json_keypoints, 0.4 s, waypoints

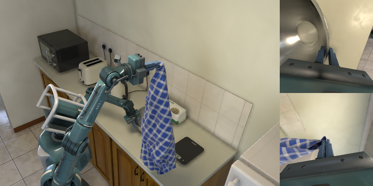R 482 -72 844, 87 49 -4, 3 2 100, 2. L 432 395 97, 26 12 -96, -87 -40 -29, 15. Camera 351 -957 1321, 6 82 -57, 100 -6 2
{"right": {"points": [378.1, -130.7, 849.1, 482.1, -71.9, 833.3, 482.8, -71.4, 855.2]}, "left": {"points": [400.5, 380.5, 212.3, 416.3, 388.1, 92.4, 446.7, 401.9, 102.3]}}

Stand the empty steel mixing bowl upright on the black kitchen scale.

{"right": {"points": [377.5, -131.1, 849.3, 481.5, -72.3, 834.3, 482.2, -71.9, 854.6]}, "left": {"points": [401.4, 378.6, 236.1, 425.2, 389.8, 118.6, 442.8, 397.8, 124.6]}}
